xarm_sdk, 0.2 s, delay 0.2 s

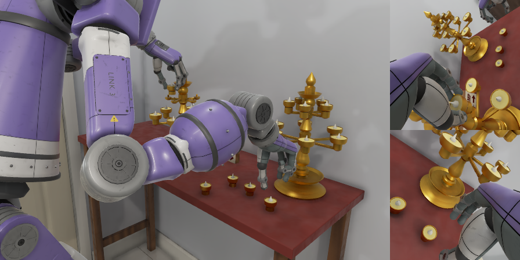R 295 -453 99, 5 -2 -100, 93 -37 6, 52, tips 15 13 124, 24 80 125, 6 80 125, -10 40 66. L 405 -83 280, 30 3 -95, -24 97 -5, 24, tips 15 -27 124, 24 -65 125, 6 -66 125, -10 -43 56. Base. Camera -406 -649 431, 82 49 -29, 51 -86 1
right.set_servo_cartesian([295.2, -452.8, 99.1, 176.8, -0.3, 68.5])
right.set_gripper_position(456)
right.move_thumb(15.5, 13.4, 124.1)
right.move_index(24.1, 79.7, 125.1)
right.move_middle(6.3, 80.1, 125.3)
right.move_ring(-9.9, 40.1, 65.7)
left.set_servo_cartesian([405.1, -83.3, 280.3, -177.1, 17.4, -165.4])
left.set_gripper_position(209)
left.move_thumb(14.9, -26.8, 124.4)
left.move_index(23.6, -65.1, 125.5)
left.move_middle(6.4, -65.9, 124.8)
left.move_ring(-9.9, -43.4, 55.5)
base.move(0.0, 0.0, 0.0)

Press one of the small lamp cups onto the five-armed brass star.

right.set_servo_cartesian([295.2, -452.8, 99.2, 176.8, -0.2, 68.5])
right.set_gripper_position(459)
right.move_thumb(15.5, 13.6, 124.1)
right.move_index(24.1, 79.9, 125.1)
right.move_ring(-9.9, 40.8, 65.0)
left.set_servo_cartesian([417.6, -82.9, 272.4, -177.1, 17.4, -165.3])
left.set_gripper_position(78)
left.move_thumb(17.7, -51.7, 116.5)
left.move_index(21.6, -52.2, 121.6)
left.move_middle(6.2, -53.9, 119.9)
left.move_ring(-9.8, -43.0, 55.8)
